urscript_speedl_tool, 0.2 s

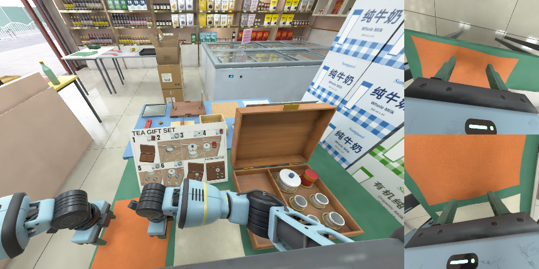R -139 588 149, -2 100 -1, -5 1 100, 70. L -352 597 133, -1 100 0, -7 0 100, 70. Base. Head -6 42. Camera 632, 0 67 74, 100 0 0

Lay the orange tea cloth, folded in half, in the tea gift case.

speedl(in_tool([0.029, -0.005, 0.024, 0.01, -0.08, -0.10]), a=5) # right
rq_move(92) # right
speedl(in_tool([0.000, 0.000, 0.000, 0.00, 0.00, 0.00]), a=5) # left
rq_move(93) # left
set_base([0.000, 0.000, 0.00])
set_head([0.00, 0.00])
